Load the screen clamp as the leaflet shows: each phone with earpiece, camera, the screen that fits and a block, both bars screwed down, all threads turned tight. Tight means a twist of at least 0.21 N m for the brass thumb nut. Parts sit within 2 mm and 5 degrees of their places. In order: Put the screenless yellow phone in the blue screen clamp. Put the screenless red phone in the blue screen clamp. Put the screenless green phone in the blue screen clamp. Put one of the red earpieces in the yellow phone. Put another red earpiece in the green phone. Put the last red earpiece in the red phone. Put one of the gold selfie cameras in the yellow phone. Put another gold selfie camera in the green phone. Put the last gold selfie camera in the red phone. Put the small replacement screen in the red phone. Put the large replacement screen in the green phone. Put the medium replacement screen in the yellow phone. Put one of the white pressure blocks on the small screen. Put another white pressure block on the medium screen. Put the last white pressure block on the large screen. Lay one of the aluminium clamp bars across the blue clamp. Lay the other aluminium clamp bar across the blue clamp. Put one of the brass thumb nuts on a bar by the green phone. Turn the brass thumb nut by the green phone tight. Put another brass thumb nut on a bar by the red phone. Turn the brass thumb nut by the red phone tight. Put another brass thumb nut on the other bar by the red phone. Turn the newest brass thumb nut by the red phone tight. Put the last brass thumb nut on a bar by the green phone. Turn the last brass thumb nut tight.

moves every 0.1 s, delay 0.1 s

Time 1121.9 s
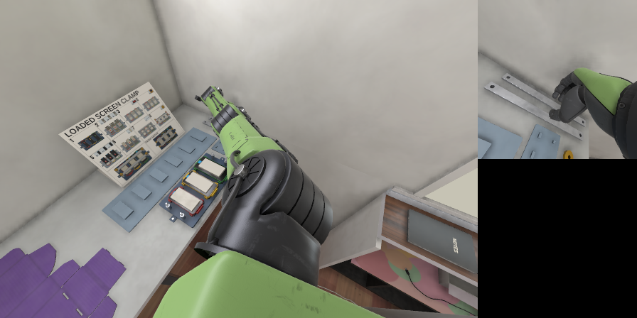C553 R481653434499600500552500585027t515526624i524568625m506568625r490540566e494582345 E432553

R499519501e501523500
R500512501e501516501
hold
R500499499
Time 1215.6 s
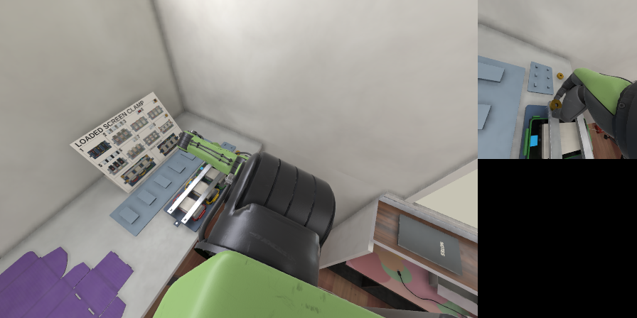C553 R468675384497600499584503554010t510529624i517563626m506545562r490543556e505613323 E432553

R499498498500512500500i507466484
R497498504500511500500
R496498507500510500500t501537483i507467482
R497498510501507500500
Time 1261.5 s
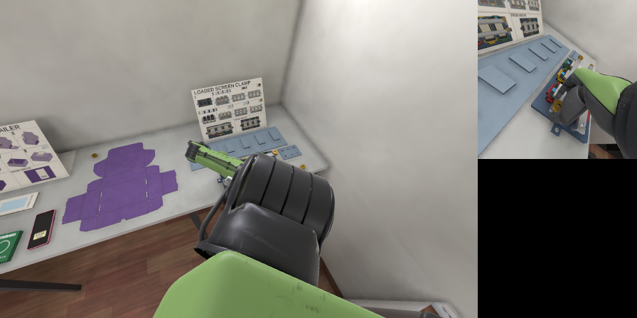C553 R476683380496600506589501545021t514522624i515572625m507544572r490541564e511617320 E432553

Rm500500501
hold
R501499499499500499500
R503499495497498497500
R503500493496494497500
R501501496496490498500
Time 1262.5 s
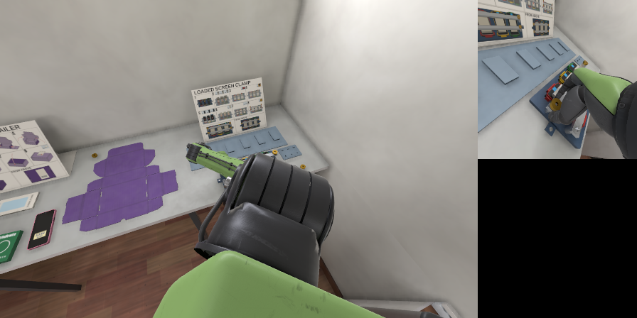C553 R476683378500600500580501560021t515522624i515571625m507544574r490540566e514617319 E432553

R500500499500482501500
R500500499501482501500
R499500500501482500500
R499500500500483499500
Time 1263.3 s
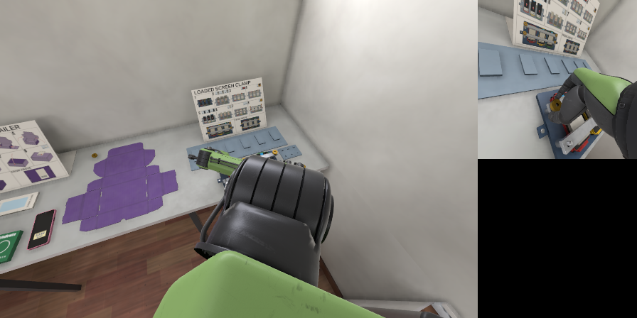C553 R476683378501600500542500591021t515522624i515571625m507544574r490540566e528616318 E432553

R500500499500484496500
R499500499500491498500
hold
hold
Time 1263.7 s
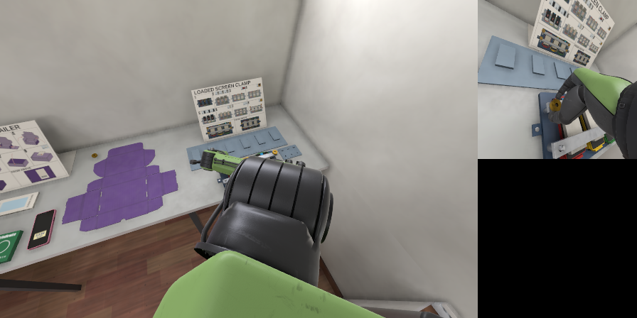C553 R476683378505600500522499598021t515522624i515571625m507544574r490540566e531615318 E432553

R500500500
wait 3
Rt500501500i500499500
Rt500504500i500495500
hold
Rt500504500i500495500
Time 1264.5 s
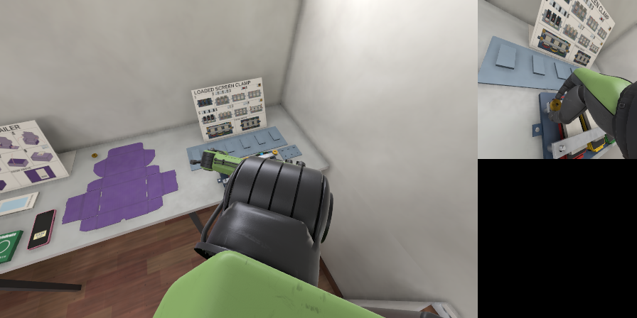C553 R476683378505600500522499598017t515524624i515569625m507544574r490540566e531615318 E432553

Rt500503500i500495500
Rt500503500i500495500
Rt500501500i500497500
Rt502515496i503484495m500500498r500500499
Rt503529489i505471487m500500497r500500497
Rt504536484i507465482m500500497
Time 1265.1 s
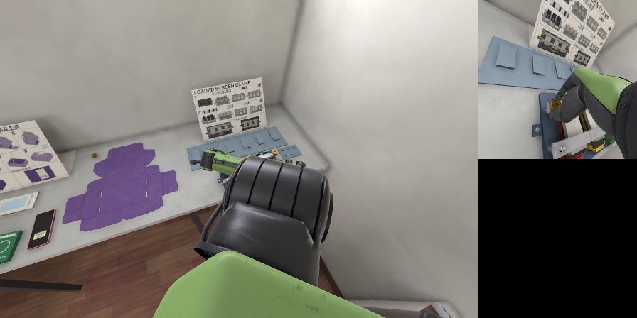C553 R476683378505600500522499598011t515528624i515564626m507544574r490540565e531615318 E432553

Rm500500497r500500497
Rm500500497r500500497
Rt505535484m500500497
Ri507466483m500500497r500501497
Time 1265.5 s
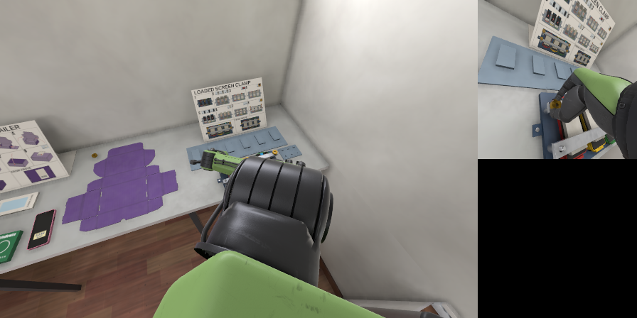C553 R476684378505600500522499598010t514529624i515563625m507544569r490540561e531615318 E432553

hold
Rm500500497r500501497
hold
Rm500500497r500501498
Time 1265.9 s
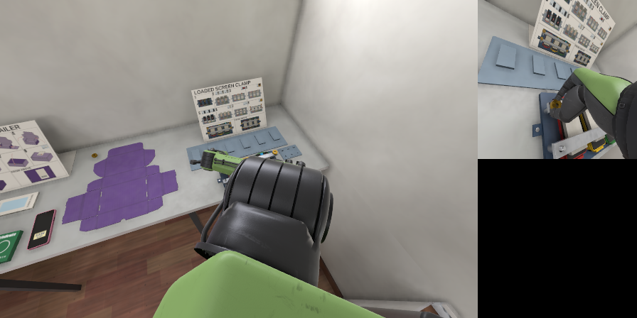C553 R476684378505600500522499598009t514529624i515563625m507544566r490541558e531615318 E432553

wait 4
R501499499
hold
hold
R501499499500504501500
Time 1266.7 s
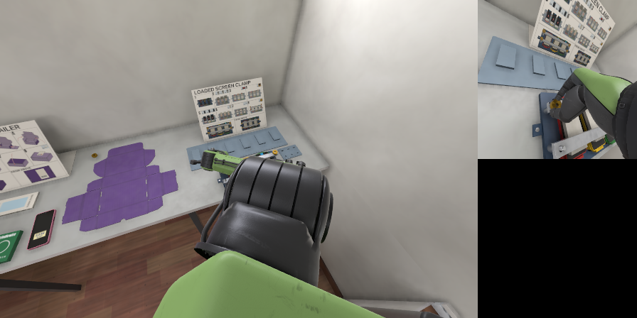C553 R476683378505600500522499598009t514529624i515563625m507544563r490542556e532615318 E432553

R502499498500508502500
R502499498500510502500
R502499498500510502500
R502499498500510501500
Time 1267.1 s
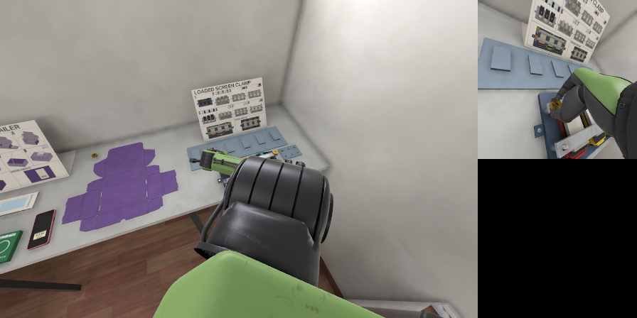C553 R476683378502600500532499595009t513529624i516563625m507544563r490542556e531615318 E432553

R503499497500511501500t509535484m500501500r500501500
R503499497500511501500
R503499497500511501500
R503499497500511500500
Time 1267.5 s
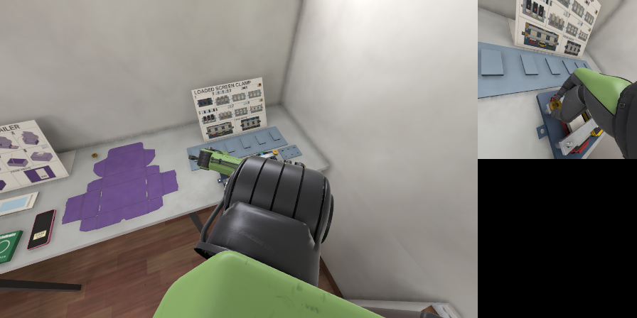C553 R477683378500600500544500590010t511529624i516563625m507545563r490543556e529616318 E432553

R503499497500511500500
R503500496500511500500
R504500496499511500500t512536484
R505500495499511499500t506532485
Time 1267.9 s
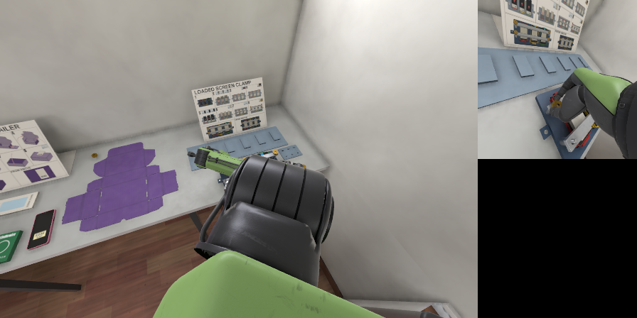C553 R476683378498600501556500583007t517532623i516562625m507545563r490543556e526616318 E432553

R505500495499510499500
R505500495499507499500
R505500494
hold
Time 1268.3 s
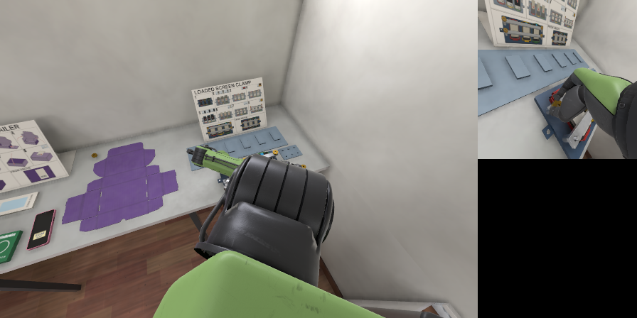C553 R476683378498600500564501577007t517532623i517562625m507545563r490543556e522617318 E432553

hold
R501498498500500500500
hold
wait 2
R501499499500500500500
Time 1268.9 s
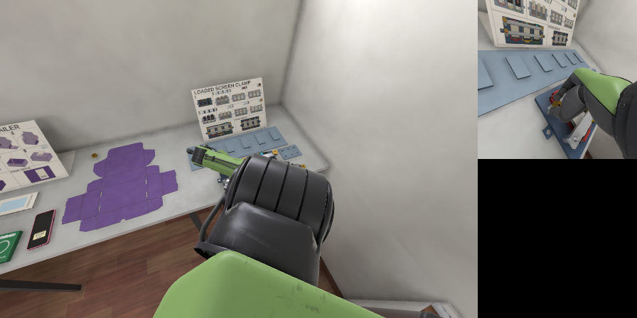C553 R476683379498600500563501577007t516531623i516561625m507545563r490543556e521617318 E432553

hold
hold
hold
hold
R500499499500500500500
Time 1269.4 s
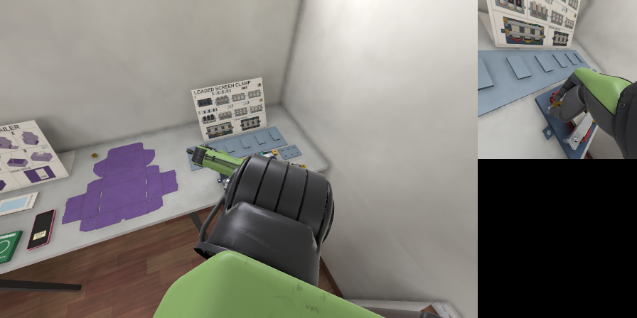C553 R475683379498600500563501578006t516532623i516561625m507545563r490543556e521617318 E432553

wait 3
Rt503520493i503480492
R501499499t500504499i500496499
Rt500499500i500501500
Rt501498500i500502500
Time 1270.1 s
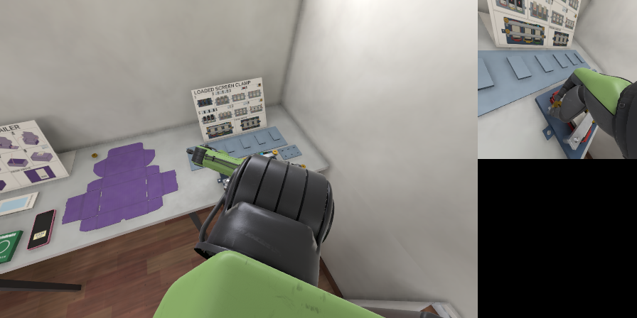C553 R475683379498600501563501578009t515530624i515562625m507545563r490543556e521617319 E432553

Rt501498500i500503500
Rt501495500i500506500m500500502r500499501
Rt500494500i500508500m500499505r500499505
Ri500505500m499500506r500497506
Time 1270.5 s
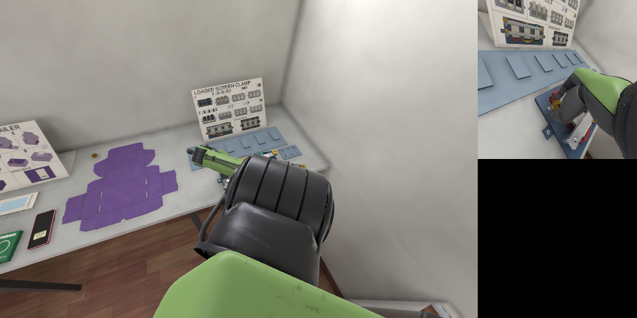C553 R475683379498600501563501578016t516526624i515568625m507545564r490543557e521617319 E432553

Rt499498501m499500506r500498506
Rm500500505r500499505
Rm500499504
Rm500499503
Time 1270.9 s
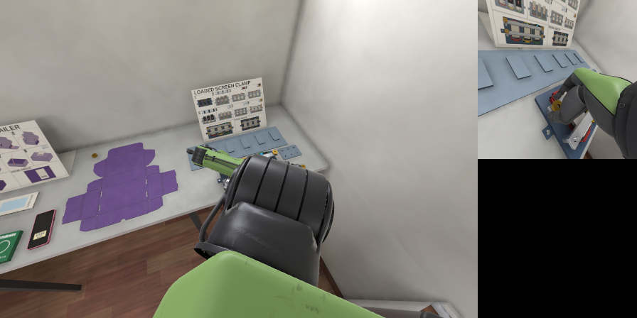C553 R475683379498600501563501578020t515522625i516571625m506544572r490540565e521617319 E432553

Rr500500501
Rm500500501
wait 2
R502500498499495499500
R504500496500488498500
R503500496500483498500
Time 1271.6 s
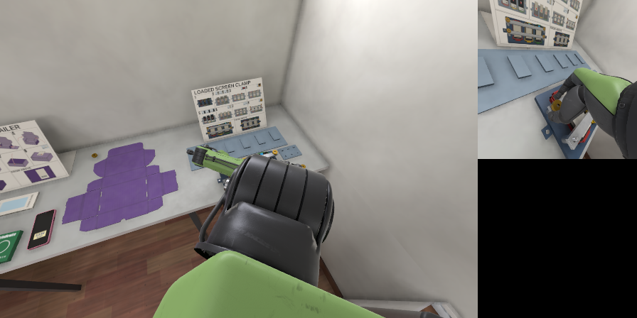C553 R476683379499600500559501580020t515522625i516571625m506543574r490540566e522617319 E432553

R501500498500483499500
R499500500500484498500
R499501500500484498500
R499501500500484497500
